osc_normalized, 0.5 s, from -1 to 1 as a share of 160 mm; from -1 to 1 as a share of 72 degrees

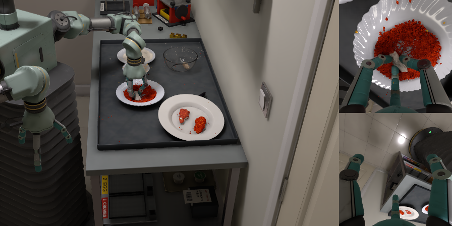R 417 -320 229, 0 0 -100, -50 86 0, 142, tips 0 -82 147, 71 41 147, -71 41 147. L 342 333 29, 0 0 -100, 80 60 0, 17, tips 0 17 147, 15 -9 147, -13 -8 146. Base. Camera 1189 -1066 1108, -35 73 -59, 89 46 3

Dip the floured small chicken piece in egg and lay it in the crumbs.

[0.000, 0.002, 0.000, 0.000, 0.000, 0.000, -1.00, 0.000, 0.000, 0.000, 0.000, 0.000, 0.000, 0.000, 0.000, 0.000, 0.011, 0.007, -0.003, 0.000, 0.000, 0.000, 0.39, 0.000, 0.108, 0.005, 0.093, -0.055, 0.012, -0.103, -0.065, 0.015, 0.000, 0.000, 0.000]
